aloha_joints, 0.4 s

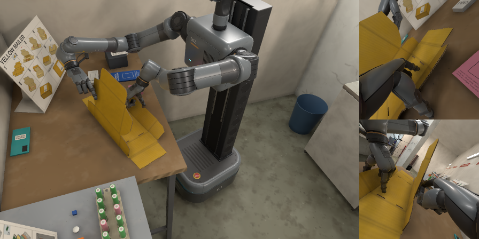R joints 40 43 -10 77 105 -92 -66, 603 -215 900, 0 37 -93, 0 93 37, 0, tips 35 77 94, 30 111 121, 6 40 64, -13 38 59. L joints 98 19 -105 115 49 -79 114, 433 -124 814, 4 16 -99, -98 19 -1, 72, tips 17 13 122, 29 -107 123, 6 -44 75, -13 -40 67. Torso joints 573. Base. Camera 825 778 1743, -42 -55 -72, -82 57 5
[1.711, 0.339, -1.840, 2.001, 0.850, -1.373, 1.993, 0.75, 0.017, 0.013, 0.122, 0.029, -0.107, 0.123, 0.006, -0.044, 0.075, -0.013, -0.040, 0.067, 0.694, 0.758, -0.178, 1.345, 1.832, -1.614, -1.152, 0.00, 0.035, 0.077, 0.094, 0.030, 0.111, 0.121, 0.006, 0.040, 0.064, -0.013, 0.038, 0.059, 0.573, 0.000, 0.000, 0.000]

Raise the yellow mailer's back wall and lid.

[1.698, 0.331, -1.839, 1.977, 0.896, -1.344, 1.947, 0.60, 0.017, 0.013, 0.122, 0.028, -0.101, 0.124, 0.006, -0.044, 0.075, -0.013, -0.040, 0.067, 0.753, 0.698, -0.271, 1.221, 1.801, -1.705, -1.231, 0.00, 0.035, 0.077, 0.094, 0.029, 0.111, 0.120, 0.006, 0.040, 0.065, -0.013, 0.038, 0.059, 0.572, 0.000, 0.000, 0.000]
